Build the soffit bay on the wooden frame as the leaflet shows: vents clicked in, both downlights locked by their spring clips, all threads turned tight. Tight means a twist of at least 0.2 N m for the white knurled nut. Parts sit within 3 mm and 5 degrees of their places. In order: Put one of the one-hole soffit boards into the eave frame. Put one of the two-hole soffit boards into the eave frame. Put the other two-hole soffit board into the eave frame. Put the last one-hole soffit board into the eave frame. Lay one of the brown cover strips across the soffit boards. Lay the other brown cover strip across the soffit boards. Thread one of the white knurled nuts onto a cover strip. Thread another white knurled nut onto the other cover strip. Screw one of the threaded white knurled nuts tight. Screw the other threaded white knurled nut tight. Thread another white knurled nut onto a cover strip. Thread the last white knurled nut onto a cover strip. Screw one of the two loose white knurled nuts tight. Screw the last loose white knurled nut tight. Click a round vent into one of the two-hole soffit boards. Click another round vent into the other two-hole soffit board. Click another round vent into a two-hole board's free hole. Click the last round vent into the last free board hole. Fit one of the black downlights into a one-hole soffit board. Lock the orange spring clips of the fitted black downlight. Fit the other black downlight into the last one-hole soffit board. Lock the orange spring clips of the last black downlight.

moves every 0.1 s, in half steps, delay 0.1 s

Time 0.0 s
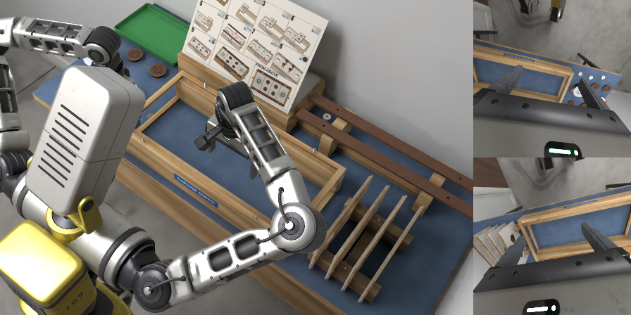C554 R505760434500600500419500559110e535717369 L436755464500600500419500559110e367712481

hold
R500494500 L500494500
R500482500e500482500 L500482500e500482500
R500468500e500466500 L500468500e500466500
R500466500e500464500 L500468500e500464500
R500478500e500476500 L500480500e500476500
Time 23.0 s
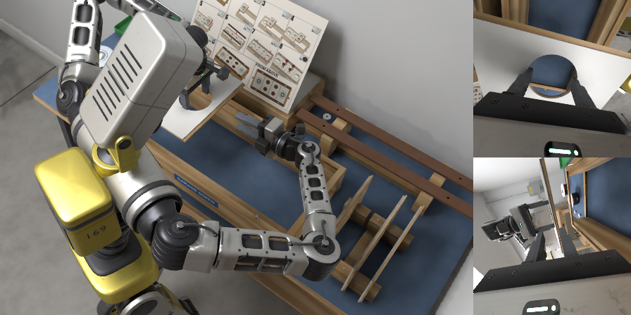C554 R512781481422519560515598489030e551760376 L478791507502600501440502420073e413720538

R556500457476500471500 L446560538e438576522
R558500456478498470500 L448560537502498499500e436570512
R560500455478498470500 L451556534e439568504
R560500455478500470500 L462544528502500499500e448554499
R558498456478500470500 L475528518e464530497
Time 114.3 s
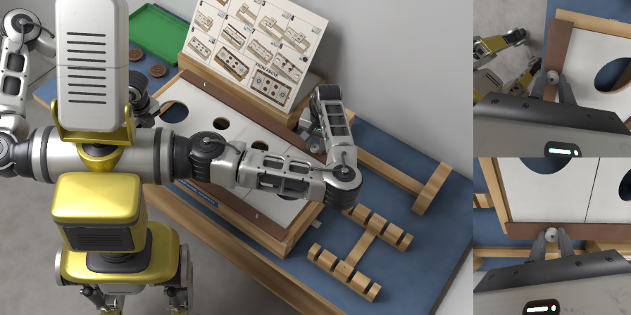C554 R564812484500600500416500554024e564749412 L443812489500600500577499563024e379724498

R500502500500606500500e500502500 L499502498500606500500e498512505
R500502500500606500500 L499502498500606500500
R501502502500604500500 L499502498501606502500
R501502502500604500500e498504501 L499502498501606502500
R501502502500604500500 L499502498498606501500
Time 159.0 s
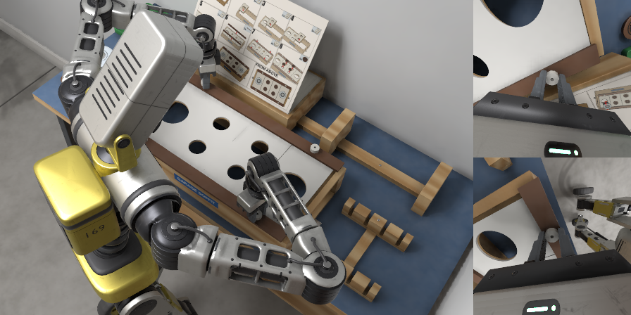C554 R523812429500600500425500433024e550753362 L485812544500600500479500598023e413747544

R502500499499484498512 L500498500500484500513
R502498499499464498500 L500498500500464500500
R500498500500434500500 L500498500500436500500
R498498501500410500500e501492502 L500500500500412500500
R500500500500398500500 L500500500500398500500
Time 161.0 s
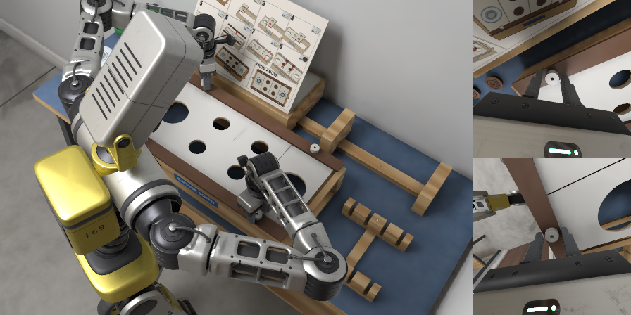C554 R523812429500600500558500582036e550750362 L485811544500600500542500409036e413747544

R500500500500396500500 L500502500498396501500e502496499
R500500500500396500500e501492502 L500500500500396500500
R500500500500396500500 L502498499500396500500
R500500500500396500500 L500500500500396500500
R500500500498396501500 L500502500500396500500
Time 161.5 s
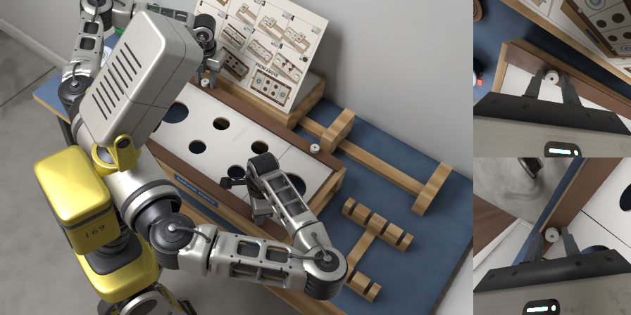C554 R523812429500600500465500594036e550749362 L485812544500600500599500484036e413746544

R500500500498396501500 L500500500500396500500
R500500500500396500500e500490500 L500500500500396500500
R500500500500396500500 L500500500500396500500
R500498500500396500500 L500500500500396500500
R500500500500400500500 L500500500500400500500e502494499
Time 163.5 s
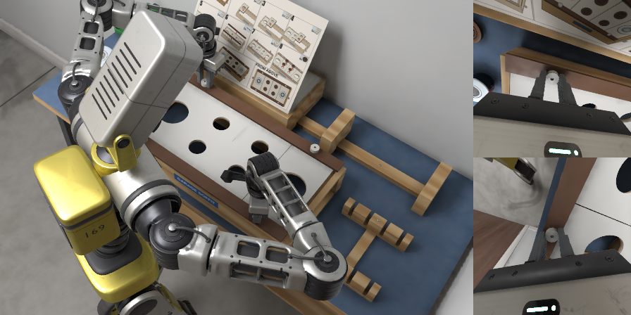C554 R523811429500600500526500597023e550750362 L485812544500600500571500429023e413746544

R500502500500604500500 L500502500500604500500
R500502500500604500500 L500502500500604500500
R500502500500604500500 L500502500500604500500
R500502500500606500500e500502500 L500502500500606500500
R500502500500606500500 L500502500500606500500
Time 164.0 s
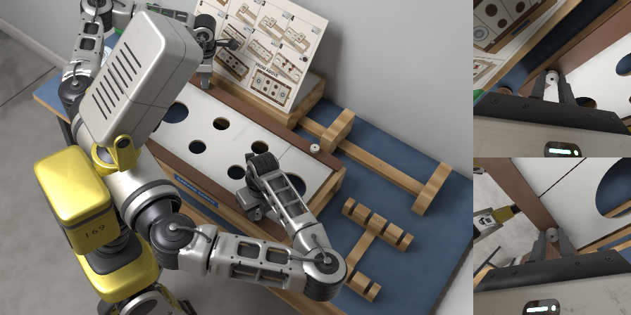C554 R523811429500600500595500533023e550750362 L485812544500600500481500402023e413747544

R500502500500604500500 L500502500500604500500e502496499
R500502500500604500500 L500502500500604500500
R500502500500604500500e500504500 L500502500500604500500
R500502500500604500500 L500502500500604500500
R500502500500604500500 L500502500500604500500
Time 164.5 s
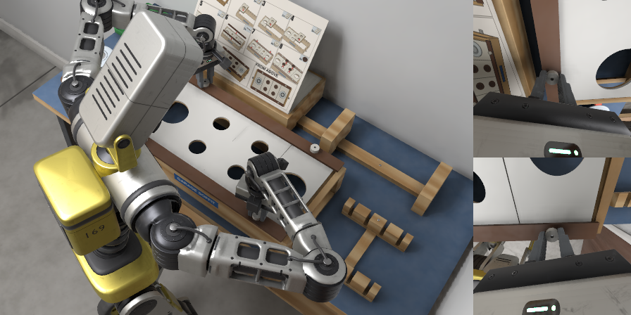C554 R523812429500600500580500440023e550751362 L485812544500600500408500460023e413747544

R500502500500604500500e500502500 L500502500500604500500e500496500
R500502500500604500500 L500502500500604500500
R500502500500604500500 L500502500500604500500
R500502500500604500500 L500502500500604500500
R500502500500606500500e500502500 L500502500500604500500
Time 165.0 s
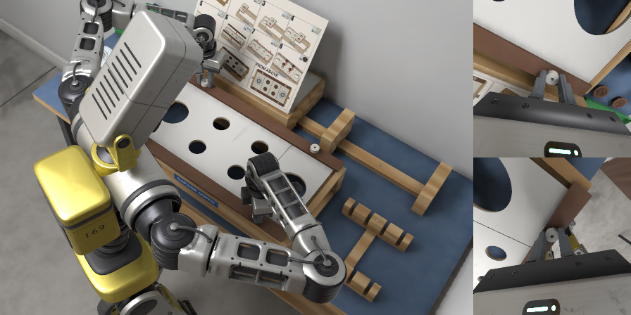C554 R523812429500600500496500400023e550753362 L485812544500600500415500553023e413747544

R500502500500606500500 L500502500500604500500
R500502500500600500500 L500502500500600500500
R500502500500576500500 L500502500500578500500
R500502500500548500500 L500502500500550500500e502494499
R500502500500524500500 L500502500500524500500
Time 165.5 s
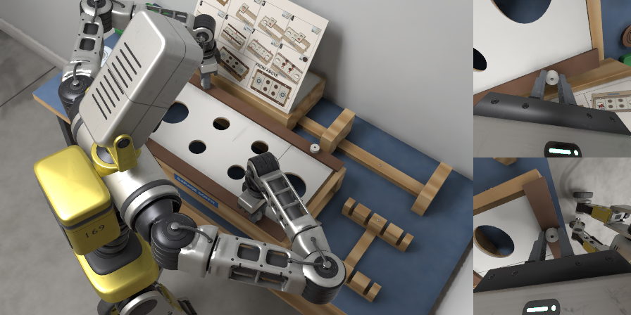C554 R523812429500600500428500431023e550754362 L485812544500600500476500597023e413747544

hold
hold
R500500500500488500513 L500500500500484500513
R500498500500472500500 L500498500500464500500
R501498502500450500500 L500498500500434500500
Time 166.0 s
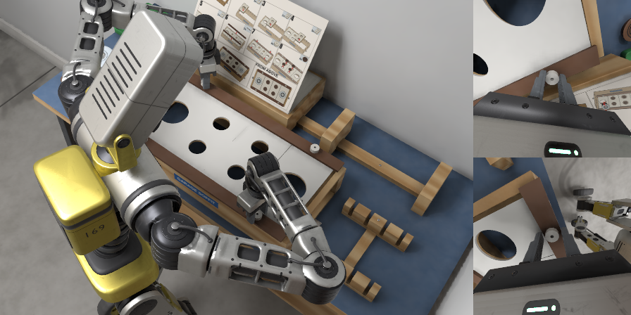C554 R523812429500600500432500427036e550754362 L485812544500600500468500595036e413747544

R501498502500432500500e502492499 L500498500500410500500
R500500500500424500500 L500500500500398500500
R500500500500422500500 L500500500500396500500
R500500500500422500500 L500500500500396500500
R500500500500422500500 L503500501500396500500e502494499
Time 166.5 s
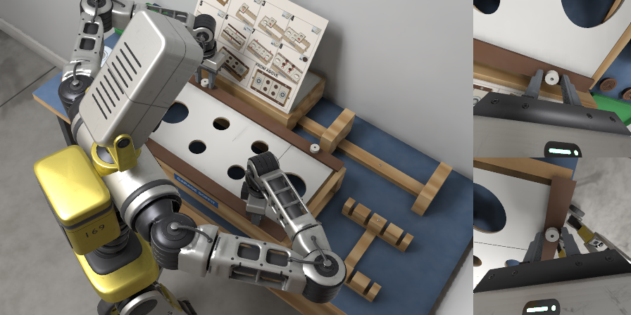C554 R523811429500600500493500400036e550753362 L484811544500600500405500533036e413747544

R500500500500422500500 L503500501500396500500
R500500500500422500500e501494497 L500500500500398500500
R500500500500422500500 L499500498500398500500
R500500500500422500500 L500500500500396500500
R500502500501422502500 L500500500500396500500
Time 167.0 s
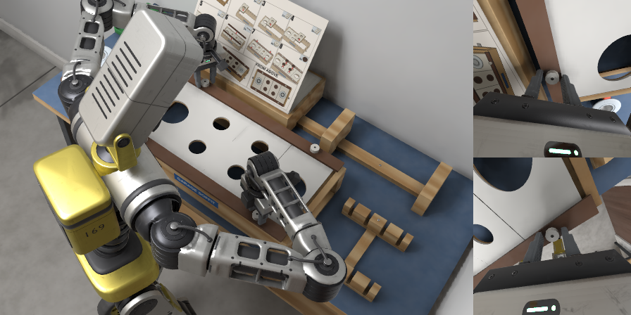C554 R523811429500600500562499421036e550752362 L485811544500600500419500441036e413746544

R500500500501422502500e500492500 L500500500502396499500
R500500500500424500500 L500500500502396499500e496496500
R500500500500422500500 L500500500500396500500
R500500500502422499500 L500500500500396500500
R500500500500422500500 L500502500500396500500
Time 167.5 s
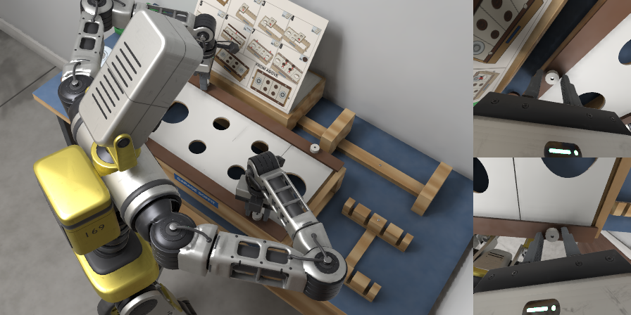C554 R523811429500600500598500482036e550751362 L485811544500600500504500400036e413746544

R500500500500422500500 L500500500500396500500
R500500500500422500500 L500500500500396500500e497494499
R500500500500424500500 L500500500500396500500
R500500500500422500500e501490502 L500500500500396500500
R500500500500422500500 L500500500500396500500
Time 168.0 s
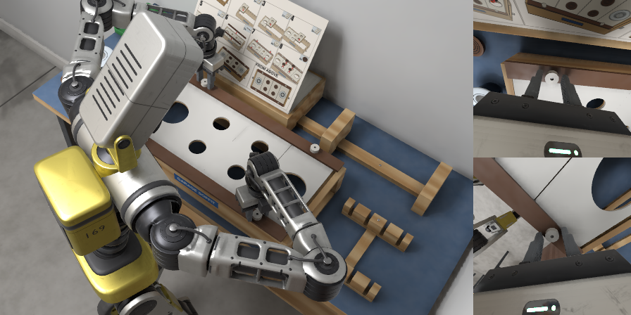C554 R523811429500600500585500552036e550750362 L485811544500600500585500447036e413746544

R500500500500422500500 L500500500500396500500
R500500500500422500500 L500500500500396500500
R500500500500422500500 L500500500501396502500
R500500500500422500500 L500500500501398502500
R500500500500422500500 L500500500500398500500e502492499
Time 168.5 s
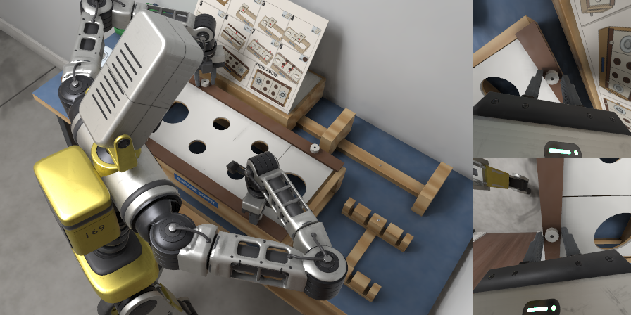C554 R523811429500600500528500596036e550750362 L485811544500600500592500539036e413747544

R500500500500424500500 L500500500500396500500
R500500500500426500500 L500500500502400499500
R500500500500442500500e501494502 L500500500500424500500
R500500500500466500464 L500500500500454500464
R500502500500494500500 L500502500500492500500
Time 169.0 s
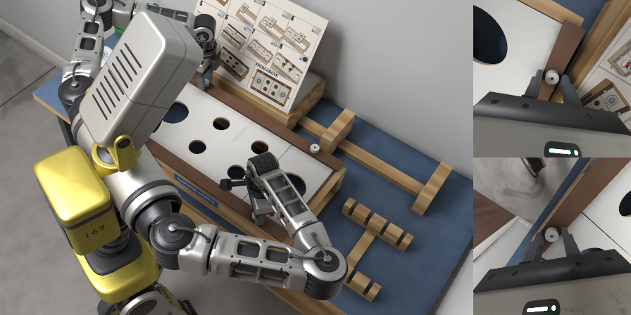C554 R523811429500600500472500596025e550749362 L485811544500600500540500592024e413746544

R500502500501520502500 L500504500500526500500
R500504500501548502500 L500504500500564500500
R500504500500570500500 L500504500500594500500
R500504500500578500500 L500504500500606500500
R500504500500580500500e500502500 L500504500500608500500
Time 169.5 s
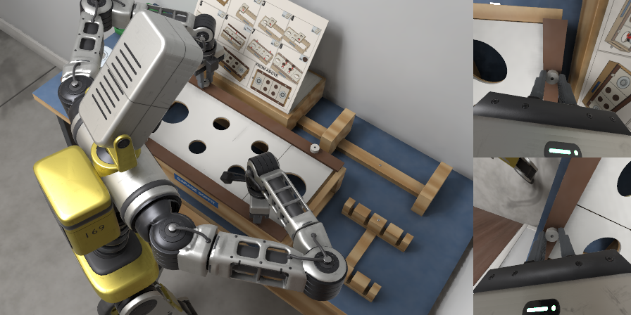C554 R523811429500600500517500599025e550750362 L485811544500600500585500553024e413747544

R500504500500580500500 L500504500500610500500
R500504500500580500500 L500504500500610500500
R500502500500582500500 L500504500500608500500e502498499
R500502500500582500500e500502500 L500504500500608500500
R500502500500580500500 L500504500500610500500
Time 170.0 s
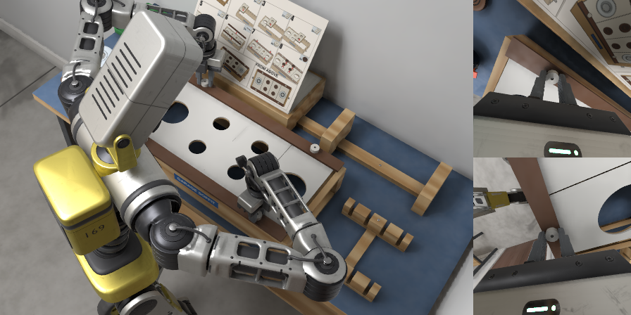C554 R523811429500600500579500561025e550750362 L485811544500600500591500458024e413746544

R500502500500580500500 L500504500500610500500
R500502500500580500500 L500502500500608500500
R500502500500580500500e501498497 L500502500500608500500
R500502500500578500500 L500502500500608500500e502496499
R501502502500578500500 L500502500500608500500
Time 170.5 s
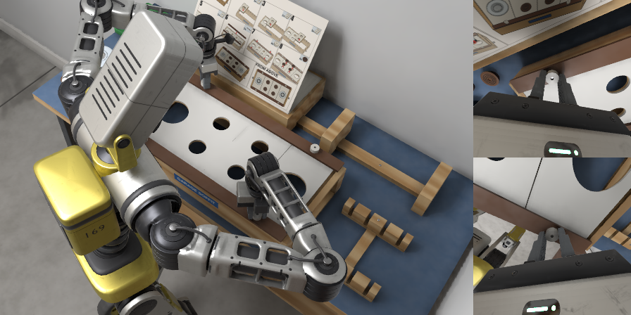C554 R523811429500600500600500492025e550751362 L485811544500600500513500401024e413746544

R500502500500580500500 L500502500500608500500
R500502500500580500500 L500502500500608500500
R500502500500580500500 L500502500500608500500
R500502500500580500500 L500502500500606500500
R500502500500580500500e500498500 L500502500500606500500e502496499
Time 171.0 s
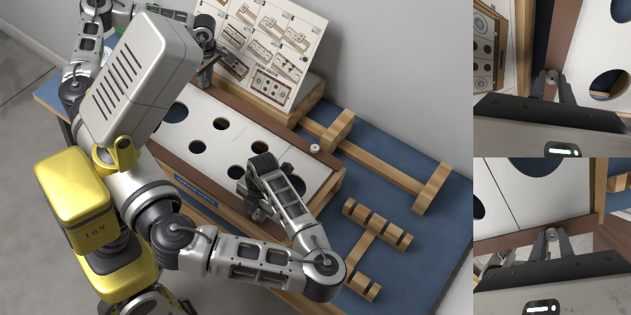C554 R523812429500600500569500428023e550752362 L485812544500600500423500436023e413747544

R500502500501582502500 L500502500501606502500
R500502500500582500500 L500502500500608500500
R500502500500584500500 L500502500500608500500
R500502500500582500500 L500502500500610500500
R501502502500582500500 L500502500500610500500
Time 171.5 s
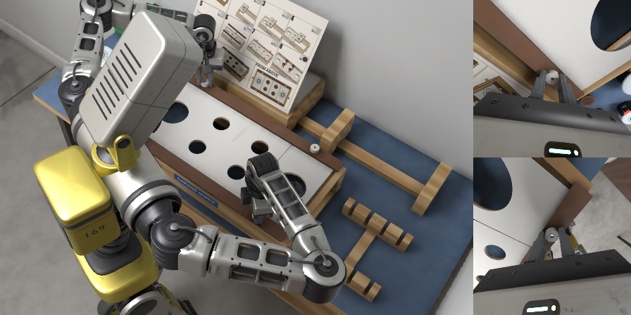C554 R523812429500600500502500400025e550753362 L485812544500600500404500528025e413747544

R503500501500582500500e500498500 L500502500500610500500e504494499
R500500500500576500500 L500502500500606500500
R500500500500558500500 L500500500500582500500
R500500500500538500500 L500500500500552500500
R502500499500522500500 L501500502501526502500
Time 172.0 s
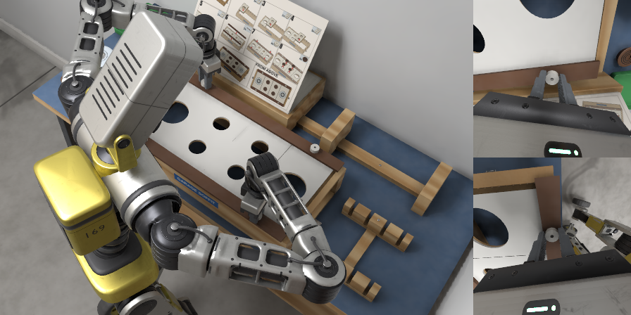C554 R523812429500600500448500415025e550753362 L485812544500600500452500588024e413747544

hold
L500500500500504500500
hold
R500500500500506500500
R500500500500538500500
R500500500500566500500
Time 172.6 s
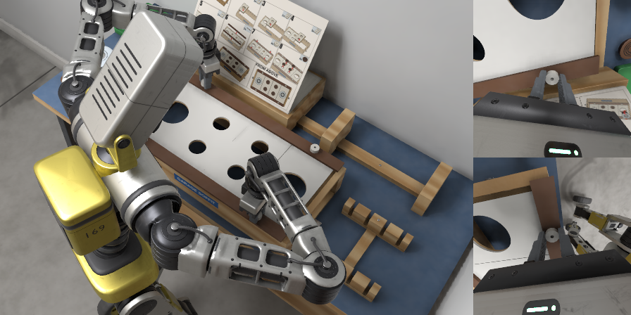C554 R523812429500600500441500419025e550754362 L485812544500600500455500589024e413747544

R501500502500550500500
hold
hold
R501500502500500500500
hold
R501500502500500500522 L500500500500502500521
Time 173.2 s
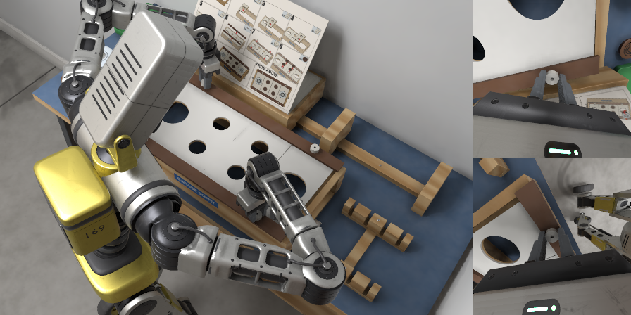C554 R523812429500600500420500440023e550754362 L485812544500600500455500590024e413747544

hold
R500498500 L500498500
hold
R500494500 L500494500
R500476500 L500480500
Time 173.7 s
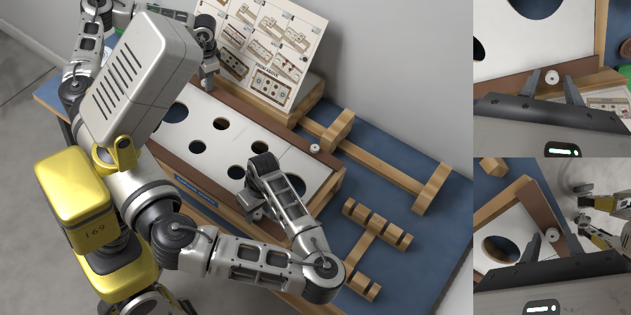C554 R523811429500600500420500440045e550754362 L485811544500600500456500590045e413746544

R504460499500498500500 L499464503500498500500
R519454495500488500500 L484460515500494500503
R539458491500478500500 L465468531500488500509
R558472488500470500500e494482468 L444482550500480500500
R567484485500466500500e489488468 L430496562500474500506
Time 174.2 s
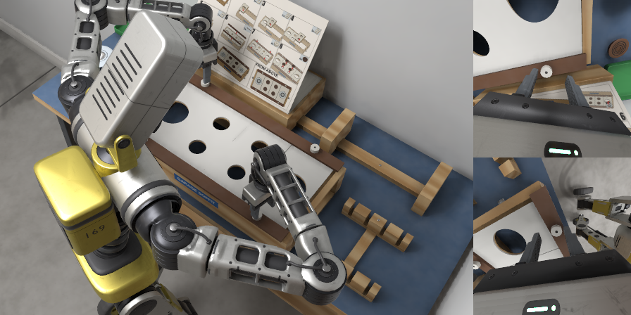C554 R529801428500600500427500431045e549749357 L480803549500600500451500587054e406745543

R571490485500464500500e490492469 L423508567500472500500
R571490485500462500500 L421514567500472500507
R571492485500462500500 L422516569501472502500
R571492485499464498500 L424518568501474502505
R563492486499468498500 L425524566500474500500
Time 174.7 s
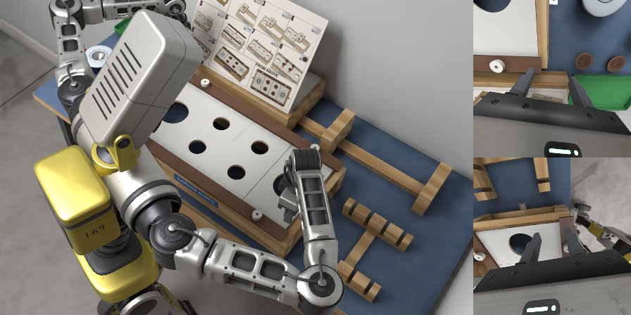C554 R548798423500600500455500411045e547748351 L459806567500600500430500571072e391747540

R549492489500472500500 L430532562500474500504
R528496494500470500500 L442546549500478500500
R510500498499462498500 L460560535503484501500
R500500500499440498500 L478574520503492501500
R498500501500416500500 L492578507
